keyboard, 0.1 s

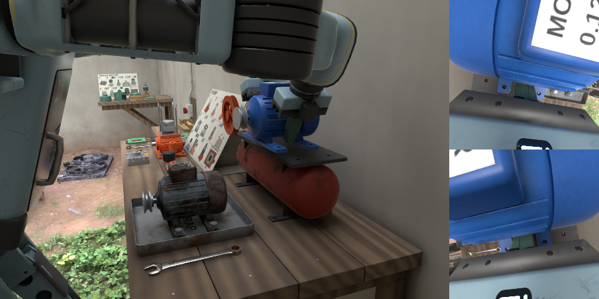R 145 169 727, -15 89 43, 95 1 31, 0. L 111 160 821, 11 93 -36, -95 -1 -32, 0. Base. Camera 378, -1 26 97, 100 2 0

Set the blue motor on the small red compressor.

R> d10 f2 w4 L> d10 f1 w4
